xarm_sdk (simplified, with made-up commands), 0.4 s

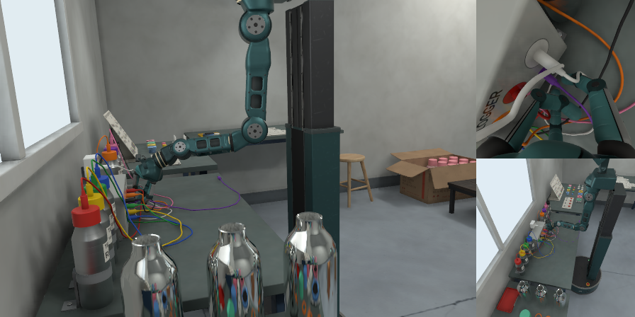R 514 -101 48, 46 -17 -87, -89 -6 -45, 30, tips 0 30 106, 18 10 152, -17 10 152. Base. Camera 497 1277 447, -25 -95 -20, -96 26 -5
arm.set_servo_cartesian([513.8, -100.9, 48.0, -152.6, -10.0, -91.3])
arm.set_gripper_position(173)
arm.move_thumb(0.0, 29.5, 105.7)
arm.move_index(17.7, 10.2, 152.3)
arm.move_middle(-17.5, 10.1, 152.1)
base.move(0.0, 0.0, 0.0)

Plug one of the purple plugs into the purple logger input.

arm.set_servo_cartesian([506.8, -99.8, 63.4, -153.1, -11.5, -89.7])
arm.set_gripper_position(161)
arm.move_thumb(0.0, 29.4, 106.3)
arm.move_index(16.7, 9.5, 152.2)
arm.move_middle(-16.4, 9.5, 152.1)
base.move(0.1, 0.0, 0.0)
